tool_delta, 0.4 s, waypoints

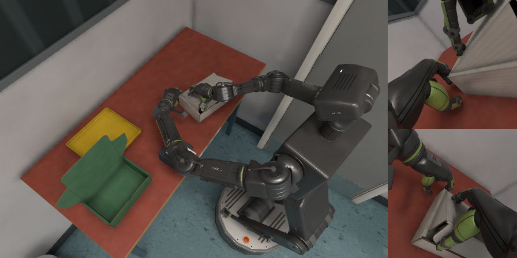R 50 987 749, -11 99 12, -65 -16 74, 96, tips 15 -12 123, 24 104 125, 7 103 125, -10 40 66, -22 39 59. L -55 1043 795, 12 90 41, -24 43 -87, 34, tips 15 -22 124, 24 -71 125, 6 -71 125, -10 -40 66, -21 -39 59. Base. Camera 1969, 3 86 51, 100 -3 0

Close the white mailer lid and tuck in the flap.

R501489501507501500492t500507502i500496501m500496500r500500498l500500499 L500500500500500500500t500500500i501501501r500500500l501500500 B500500500
